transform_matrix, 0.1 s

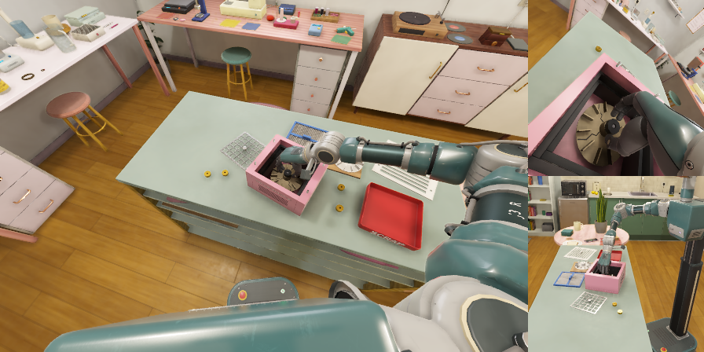R 505 -132 65, 0 1 -100, 63 77 1, 35, tips 15 22 124, 23 71 125, 7 71 125, -10 40 66, -21 39 59. Base. Head -5 58. Camera 122 -10 667, 53 -4 -85, -9 -100 0
matrix: -0.774 0.633 0.001 0.505 0.633 0.774 0.008 -0.132 0.005 0.007 -1.000 0.065; gripper: 0.035; thumb: 0.015 0.022 0.124; index: 0.023 0.071 0.125; middle: 0.007 0.071 0.125; ring: -0.010 0.040 0.066; little: -0.021 0.039 0.059
base: 0.000 0.000 0.000
head: -0.086 1.012

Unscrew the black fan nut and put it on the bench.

matrix: -0.555 0.832 0.002 0.505 0.832 0.555 0.009 -0.133 0.006 0.006 -1.000 0.064; middle: 0.007 0.072 0.125; ring: -0.010 0.040 0.065
head: -0.084 1.009
